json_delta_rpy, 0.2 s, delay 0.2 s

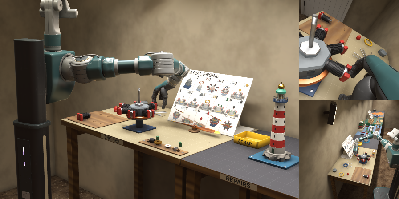R 501 -308 906, -12 5 -99, 32 95 1, 47, tips 15 17 125, 16 80 125, 5 78 126, -10 41 66, -22 39 59. Base. Camera -1440 -1361 1433, 85 48 -22, 50 -87 0

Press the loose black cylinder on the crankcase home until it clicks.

{"arm": {"position": {"x": 8.8, "y": 7.2, "z": 31.7}, "rotation": {"roll": -0.1, "pitch": 0.2, "yaw": 5.4}, "grip": 0.45, "index": {"index_x": -1.0, "index_y": -0.8, "index_z": 0.5}, "middle": {"middle_x": 0.4, "middle_y": -1.6, "middle_z": -0.3}}, "base": {"forward": -0.4, "left": 0.1, "turn_left": 0.0}}
